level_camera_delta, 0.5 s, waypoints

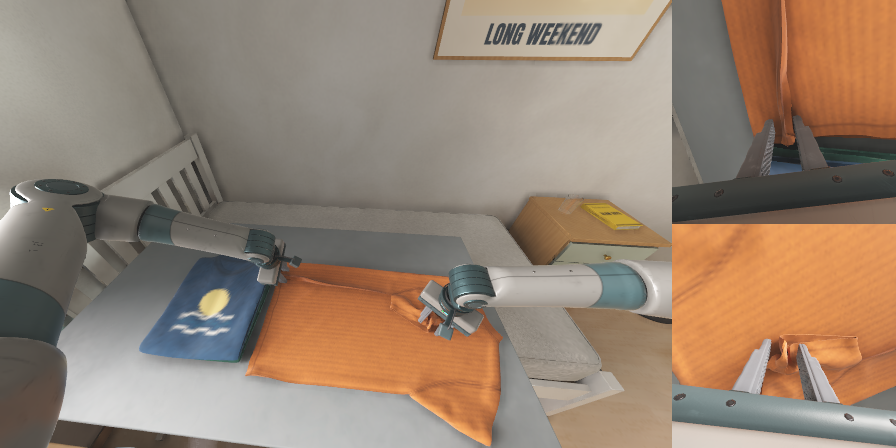R 271 636 302, 2 99 17, -72 -11 68, 40. L -181 640 479, 4 93 36, -9 37 -93, 29. Base. Camera 664, 0 65 76, 100 0 0

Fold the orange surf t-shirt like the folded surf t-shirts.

R502471498499492499504 L499501474469500503504
